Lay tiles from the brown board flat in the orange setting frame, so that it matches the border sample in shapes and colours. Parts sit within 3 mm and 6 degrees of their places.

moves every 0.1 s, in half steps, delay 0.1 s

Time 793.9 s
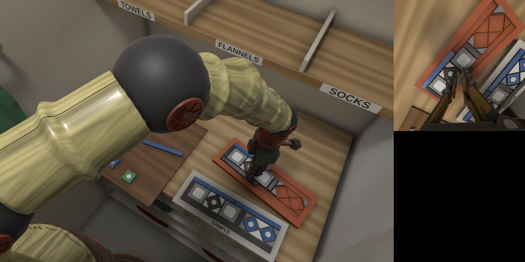C556 R556697346499600500506500400011e492556302

R500500497
hold
hold
R496496498499500498500
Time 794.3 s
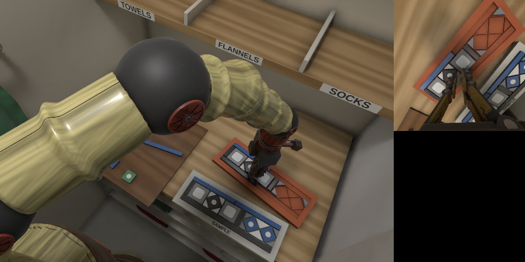C556 R557697346499600500506500400011e493556302

hold
hold
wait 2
R496496501
R494496502
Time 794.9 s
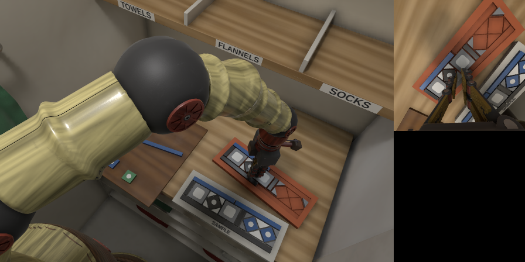C556 R557697345500600500506500400011e492556302

hold
hold
hold
R499502498
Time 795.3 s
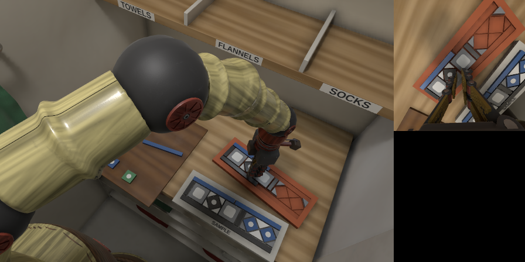C556 R556697346500600500506500400011e492556302

R497508500
R497510500
R497508500
hold
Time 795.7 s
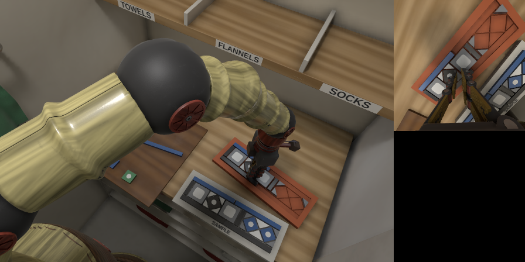C556 R556700346500600500506500400011e493557303

hold
hold
hold
R497496500500500500505
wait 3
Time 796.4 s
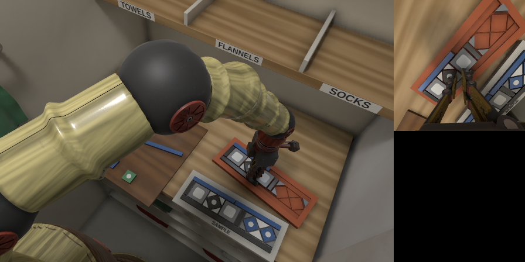C556 R556700346500600500506500400011e493558303

hold
hold
hold
hold
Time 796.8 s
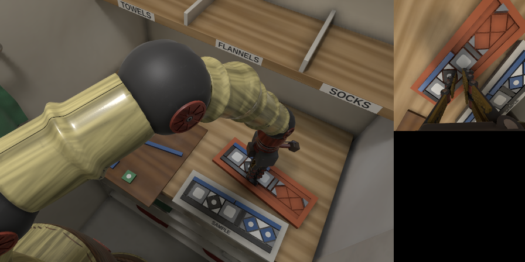C556 R556700346500600500506500400016e493557303

R499490498
R494480499
R480472504502504499500
R458472511500506500507
R430478521500510500500
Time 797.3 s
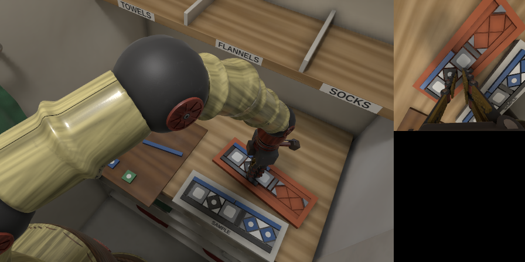C556 R554696346500600500504500400017e490553302

R406488530500514500500
R392496532500518500500
R389496534500518500500
R389496534500518503500
